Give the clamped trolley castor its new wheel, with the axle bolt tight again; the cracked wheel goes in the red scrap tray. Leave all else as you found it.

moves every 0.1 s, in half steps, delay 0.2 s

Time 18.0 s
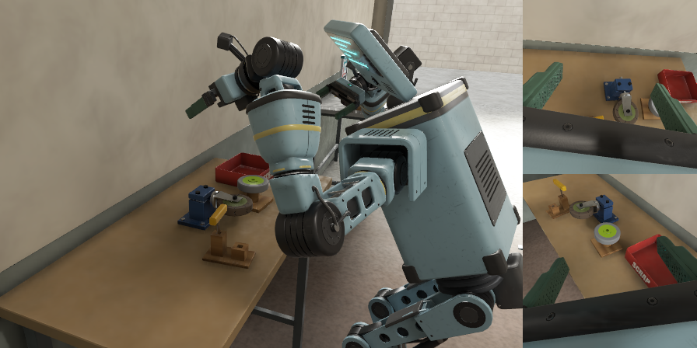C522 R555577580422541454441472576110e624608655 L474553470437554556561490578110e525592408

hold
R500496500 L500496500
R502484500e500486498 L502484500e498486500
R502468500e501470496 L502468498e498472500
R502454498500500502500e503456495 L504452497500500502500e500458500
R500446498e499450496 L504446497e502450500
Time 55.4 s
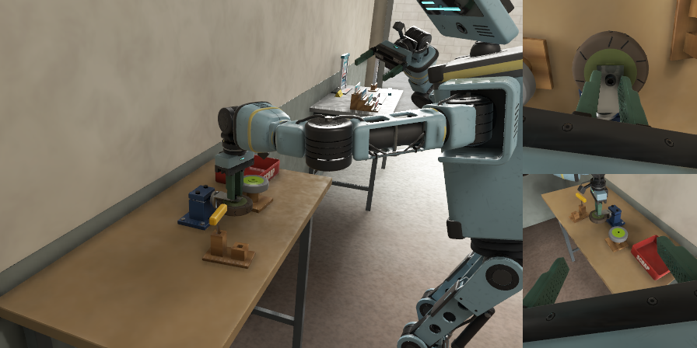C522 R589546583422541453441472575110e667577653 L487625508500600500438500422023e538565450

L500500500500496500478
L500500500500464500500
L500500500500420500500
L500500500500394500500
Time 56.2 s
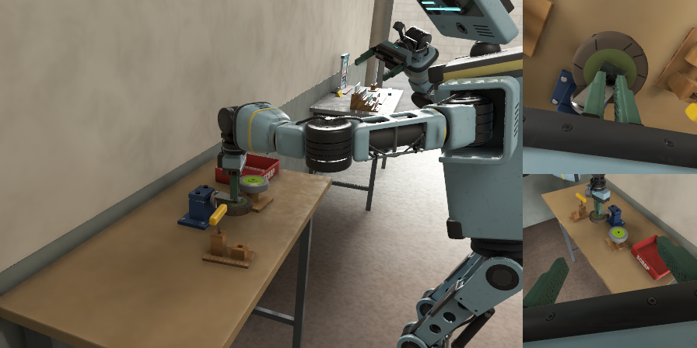C522 R589546583422541454441472575110e667577653 L487625508500600499488499401012e538566450

L500500502502386500500
L500500502502388500500
L500500502502386500500
L500500502500386500500
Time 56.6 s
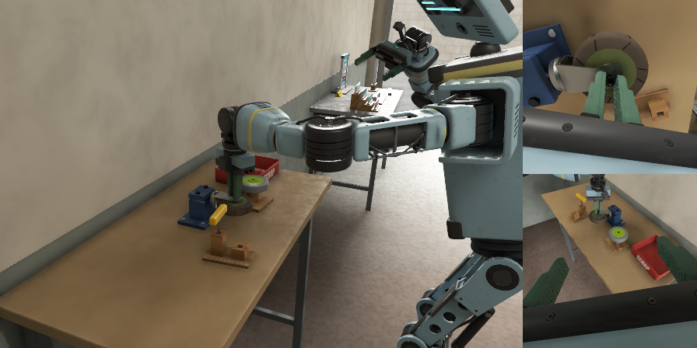C522 R589546583422541454441472575110e667577653 L487625508500600499568500426012e538566450

L500500502500386500500
L498500502502386500500
L498500502502386502500e498496500
L498500502500384502500
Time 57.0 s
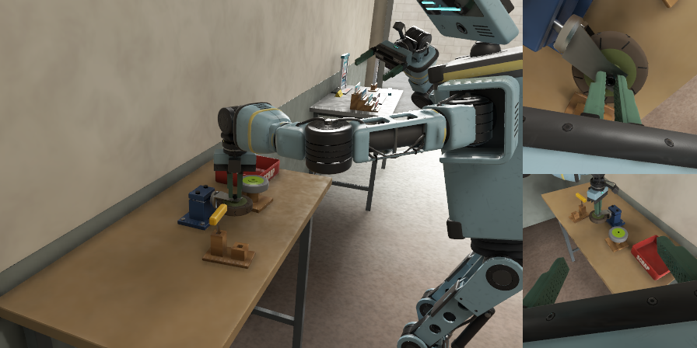C522 R589546583422541454441472575110e667577653 L487625508500600499600500502012e538567450

L498500502500386500500
L498500502500386500500
L498500502500386502500
L498500502500386502500
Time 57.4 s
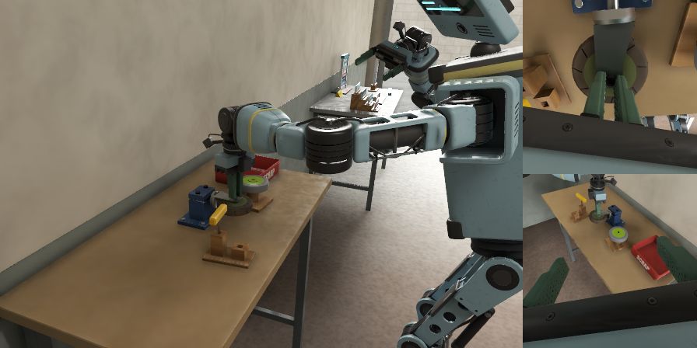C522 R589546583422541454441472575110e667577653 L487625508500600499556500583012e538566450

L498500502502386500500
L498500500502384500500
L498500500500384500500
L498500500500386500500e500496500
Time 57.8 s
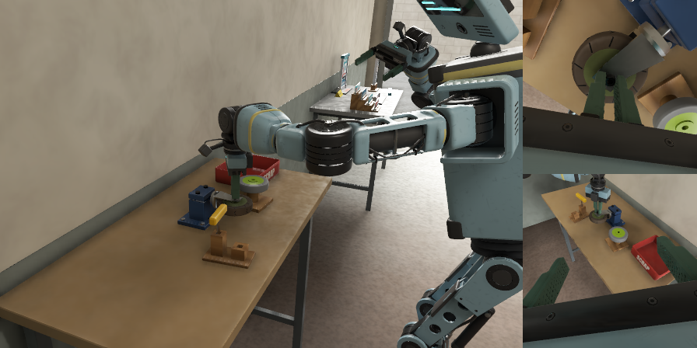C522 R589546583422541453441472575110e667577653 L487624508500600500475500597012e538567450

L498500500500386500500
L498500500500386500500
L498500500500384500500
L498500500500384500500
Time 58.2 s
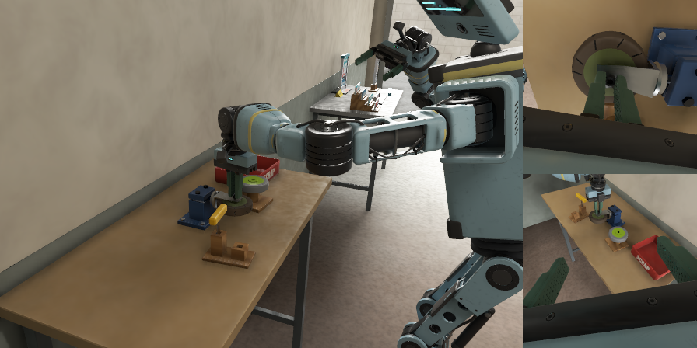C522 R589546583422541453441472575110e667577653 L487624508500600500411500545012e538567450

L500500500500408500500
L500500500500452500500
hold
hold
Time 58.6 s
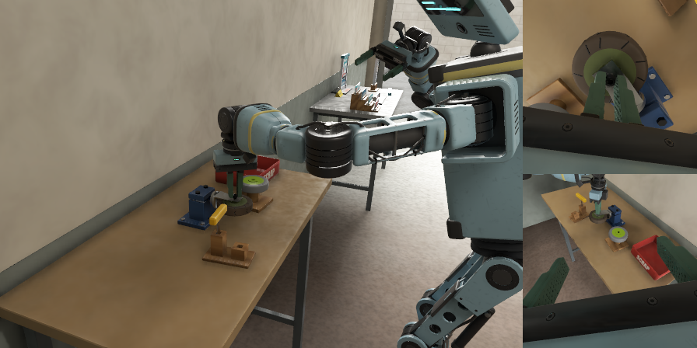C522 R589546583422541453441472575110e667577653 L487624508500600500404500473012e538569450

L500500500500548500510
L500500500500594500500
L500500500500614500500
L500500500500616500500
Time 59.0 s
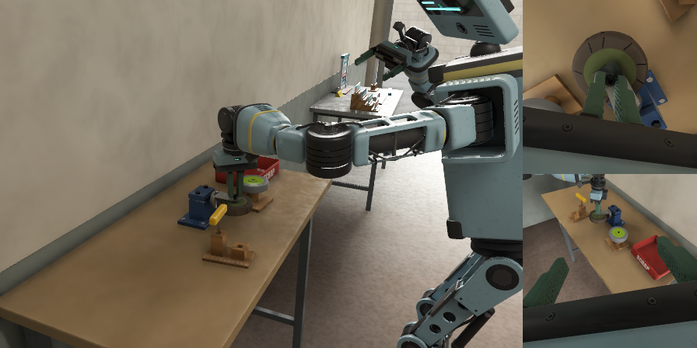C522 R589546583422541454441472575110e667577653 L487624508500600500403500474021e538569450

L500500500500614500500e500490498
L500500500500614502500
L500500498500616502500
L500500500500616500500
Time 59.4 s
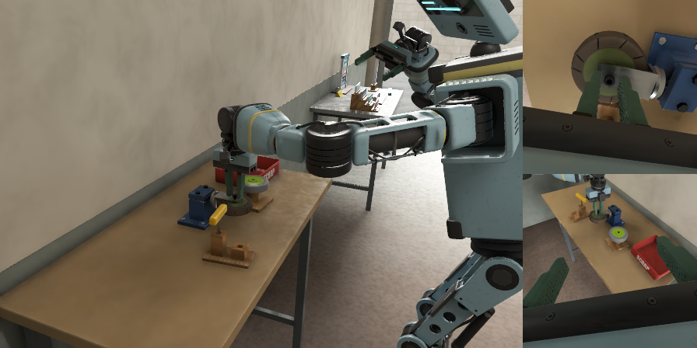C522 R589546583422541454441472575110e667577653 L487624508500600500416500555022e538568450

L500500500498614500500
L500500500498614500500
L500500500500614500500
L500500500500614500500
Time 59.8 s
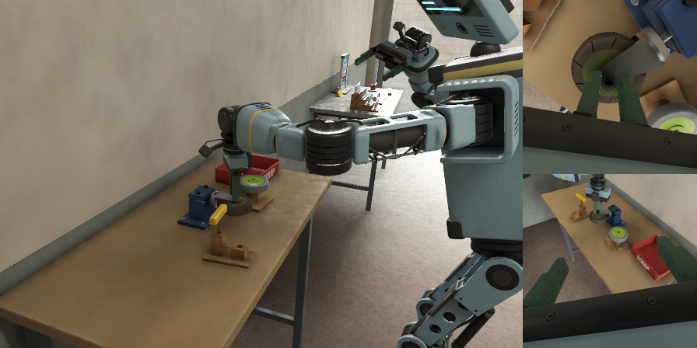C522 R589546583422541454441472575110e667577653 L487624508500600500476500597022e538567450

L500500500500614500500
L500500500500616500500
L500500500500616500500e500492498
L500500500500614500500
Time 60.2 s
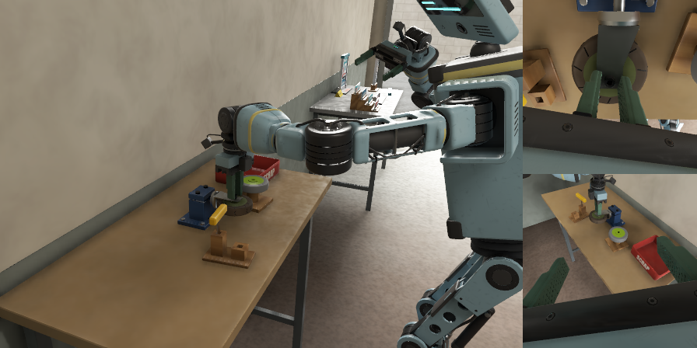C522 R589546583422541454441472575110e667577653 L487624508500600499557501582022e538567450

L500500500500614500500
L500500500500616500500
L500500500500614500500
L500500500500614500500
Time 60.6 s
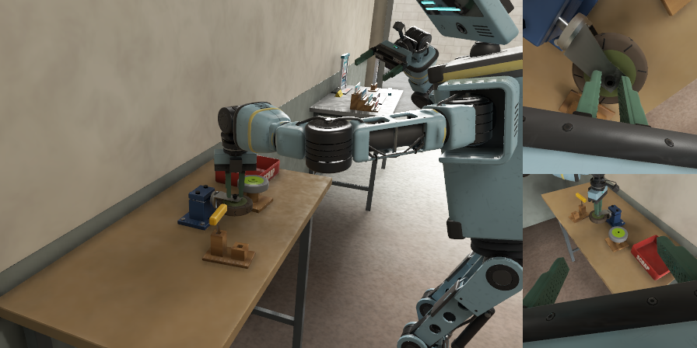C522 R589546583422541454441472575110e667577653 L487624508500600500600500500022e538566450

L500500500500616500500
L500500500500616500500
L500500500500614500500e500492500
L500500500500614500500
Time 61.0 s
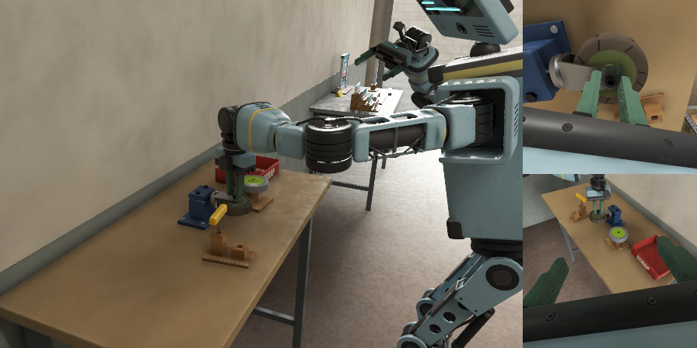C522 R589546583422541453441472575110e667577653 L487624508500600500566500425022e538566450

L500500500500614502500
L500502500500614502500
L500500500498614500500
L500498500498580500500
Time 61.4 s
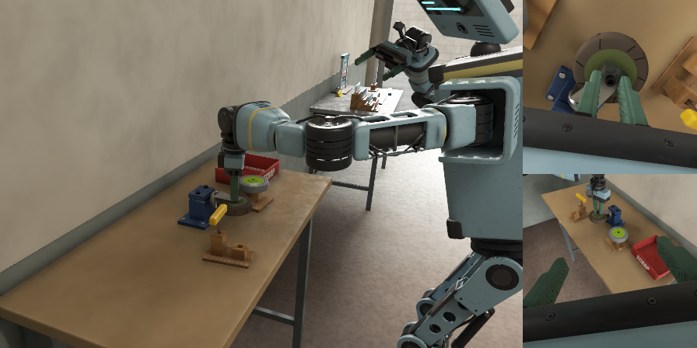C522 R589546583422541453441472575110e667577653 L487624508500600500487500401022e538565450

L500498500500534500500
hold
hold
L500502500500452500478
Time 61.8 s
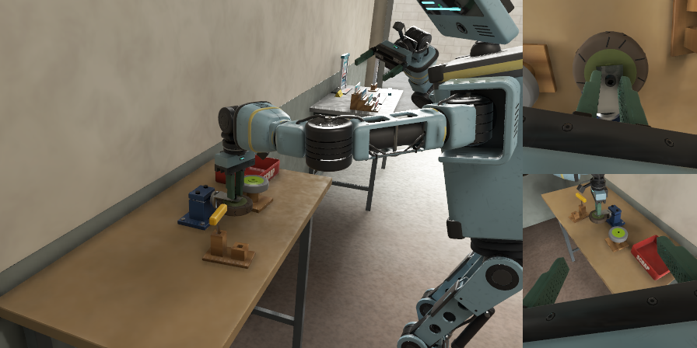C522 R589546583422541453441472575110e667577653 L487624508500600500435500424022e538565450

L500500500500406500500
L500500500500388500500
L500498502500386500500e498496502
L500498502502386500500
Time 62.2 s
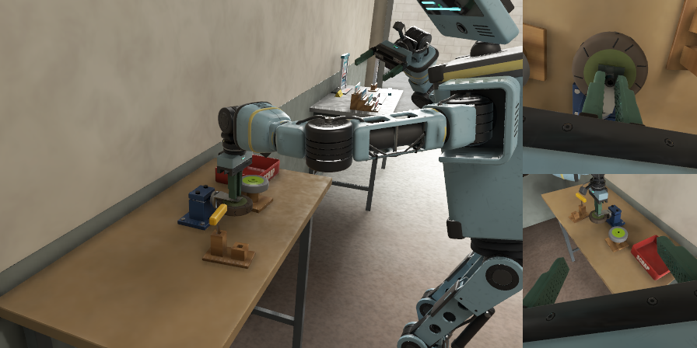C522 R589546583422541454441472575110e667577653 L487624508500600500464500407013e538565450

L500498502502388500500
L500498502500386500500
L500498502500386500500
L500498502502386500500
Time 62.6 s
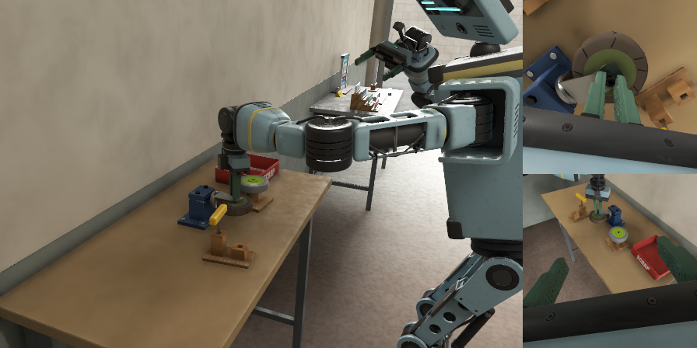C522 R589546583422541454441472575110e667577653 L487624508500600500545500411012e538565450

L500498502502386500500
L500498502502384500500e500496500
L498498502500386500500
L498498502500386500500
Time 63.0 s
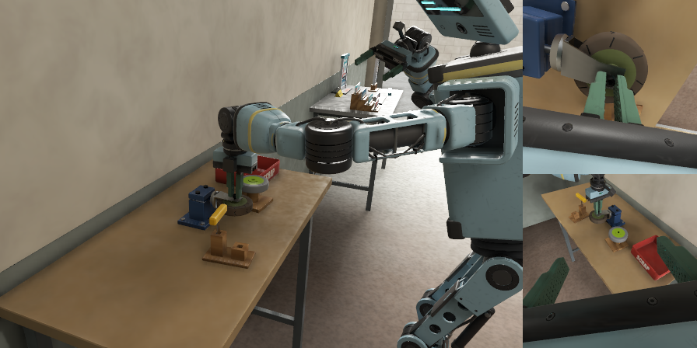C522 R589546583422541454441472575110e667577653 L487624508500600500597500475012e538566450

L498498502502386500500
L498498502502386502500
L498498502500388502500
L498498502500386500500
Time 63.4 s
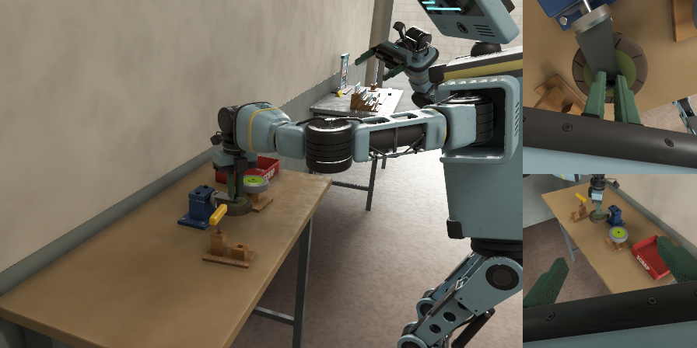C522 R589546583422541453441472575110e668577653 L487624508500600499588500548012e538566450

L498498502500386500500
L498498502500386502500e500496498
L500500500500386500500
L500500500502386500500
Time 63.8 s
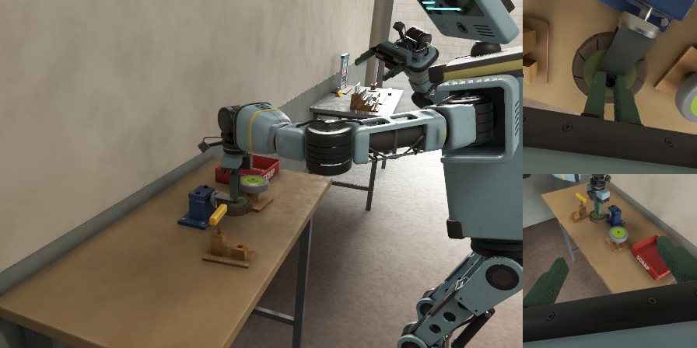C522 R589546583422541454441472575110e668577653 L487624508500600500513500599012e538567450

L498500500502386500500
L498500500500386500500
L500500500500386500500
L500500500500388500500
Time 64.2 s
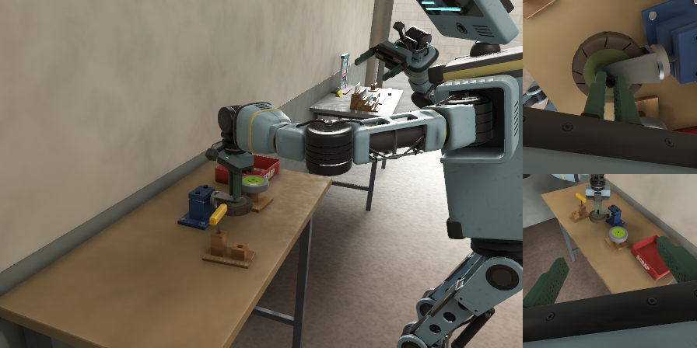C522 R589546583422541454441472575110e667577653 L487624508500600500434500575012e538567450

L500500500500396500500
L500496500500432500500
L500494500500474500500
L500494500
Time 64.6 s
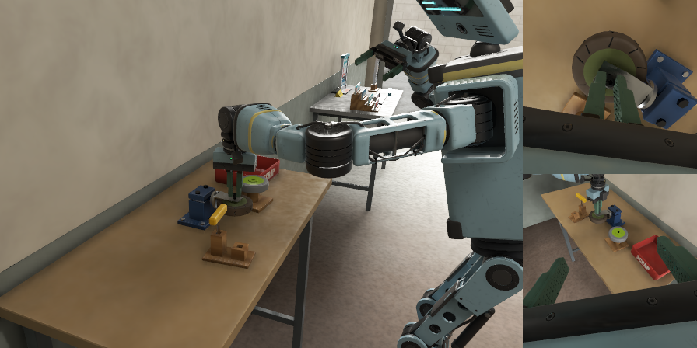C522 R589546583422541454441472575110e667577653 L487624508500600500400500503012e538568450

hold
hold
hold
L500466500500530500500
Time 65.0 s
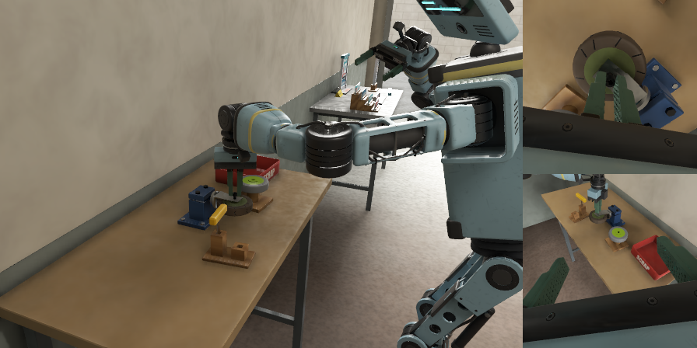C522 R589546583422541453441472575110e667577653 L487623508500600500400500491012e538568450

L500432498500564500500e497466496
L502408488500590500500
L505414471498604500500
L509438442500608500500
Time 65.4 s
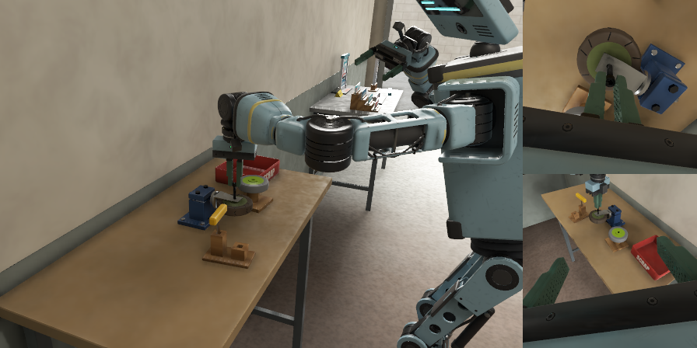C522 R589546583422541454441472575110e667577653 L487613508500600500403500523012e538565450

L511468417500606500500
L512488401500602500500
L513496395498600500500
L515510394498600500500
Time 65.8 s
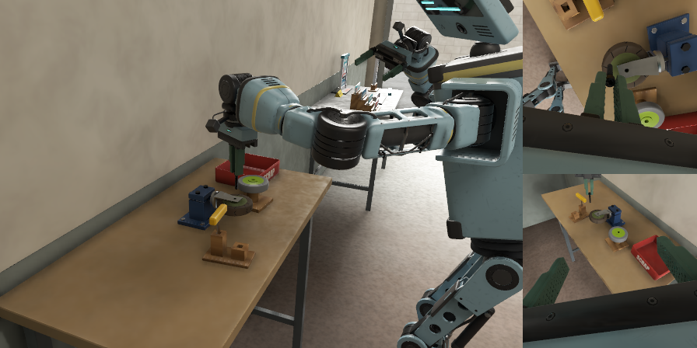C522 R589546583422541453441472575110e667577653 L489602494499600500447500585012e541560440

L514530398500596500500
L510550421500572498500
L505564459500538500500
L502558488500514500500
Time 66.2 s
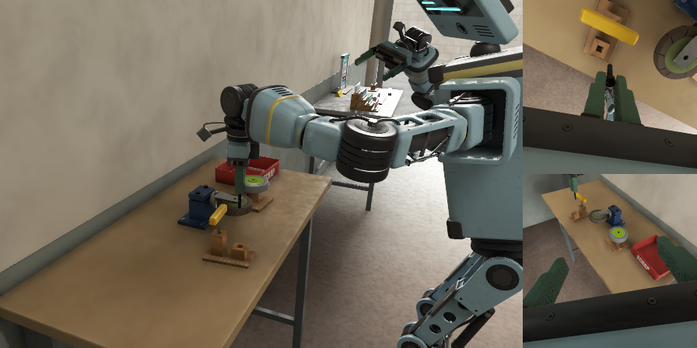C522 R589546583422541453441472575110e667577653 L492606472500600500515500599012e550559424

L500530498
hold
hold
hold
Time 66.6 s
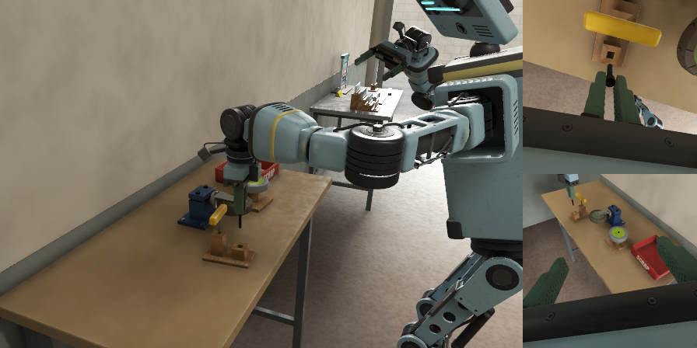C522 R589546583422541454441472575110e667577653 L492615468500600500526500597012e553561420

L500522500
L500544500500502500500
L500558500
L498558500
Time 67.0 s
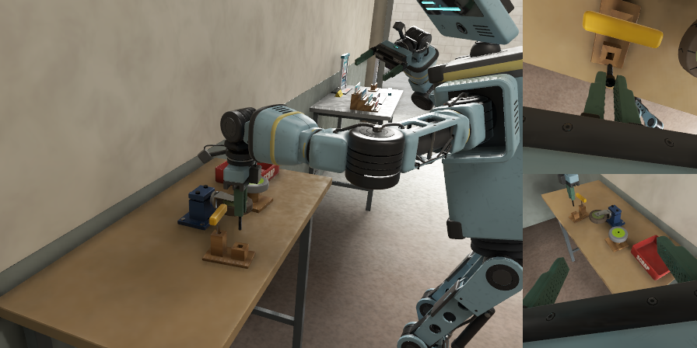C522 R589546583422541453441472575110e667577653 L492618468500600500526500597012e553561420

L500556500
L500552500
L500540500
L500526500
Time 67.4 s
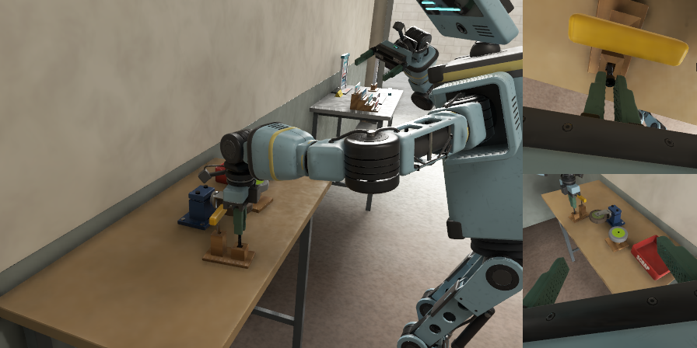C522 R589546583422541454441472575110e667577653 L492631468500600500527500596012e552564421

L500514500
hold
hold
hold
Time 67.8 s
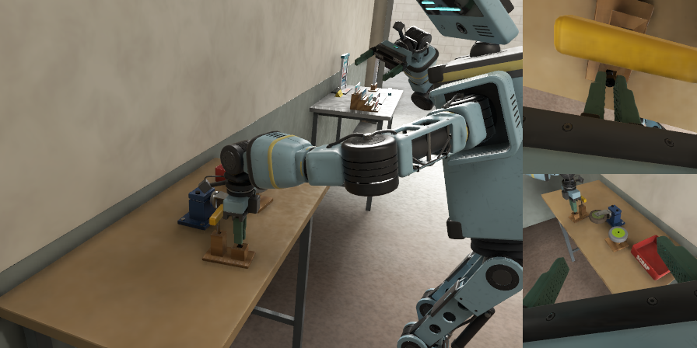C522 R589546583422541454441472575110e667577653 L492636468500600500527500596012e552565422

L500498500500500500518
hold
hold
hold
hold
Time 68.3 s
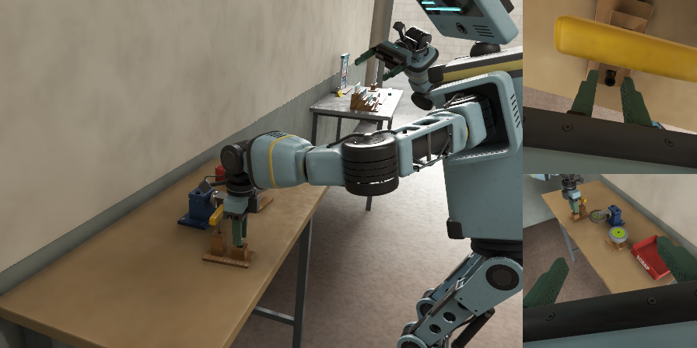C522 R589546583422541453441472575110e667577653 L492636468500600500527500596030e552565422

hold
L501476504500502502540e501486496
L502452512501502506540
L504450536507504517540
